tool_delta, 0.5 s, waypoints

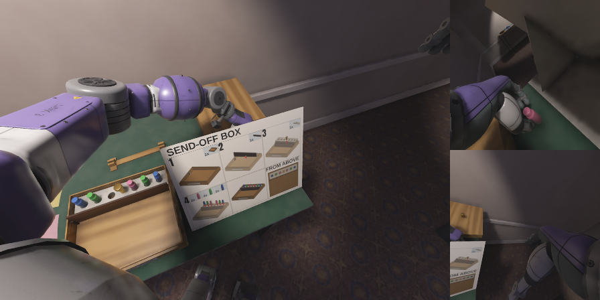R 325 137 251, 0 100 1, 31 -1 95, 96, tips 15 -12 123, 21 106 124, 4 106 125, -13 107 122. L 66 541 437, 0 100 0, -99 0 -14, 33, tips 15 -23 125, 24 -71 125, 7 -70 126, -10 -40 66. Base. Head 18 55. Camera 1392, 0 82 57, 100 0 0

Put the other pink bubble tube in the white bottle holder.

R500500500501499500500 L500500505500499499493t500495500i500503500m500505500r500500499 B500500500
